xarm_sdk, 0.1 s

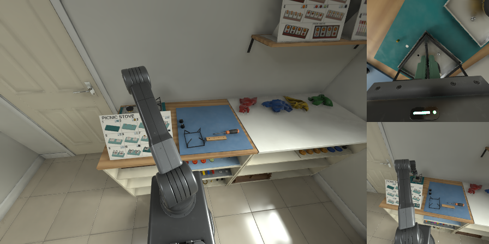R 742 188 127, 0 0 -100, 64 76 0, 4. Base. Head -6 46. Camera -87 -7 759, 69 -8 -72, -11 -99 0
arm.set_servo_cartesian([742.3, 188.0, 127.4, -179.8, 0.1, 139.9])
arm.set_gripper_position(34)
base.move(0.0, 0.0, 0.0)
head.move(-6.2, 45.9)

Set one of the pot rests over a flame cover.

arm.set_servo_cartesian([741.3, 188.0, 127.1, -179.7, 0.2, 139.9])
arm.set_gripper_position(0)
base.move(0.0, 0.2, 0.0)
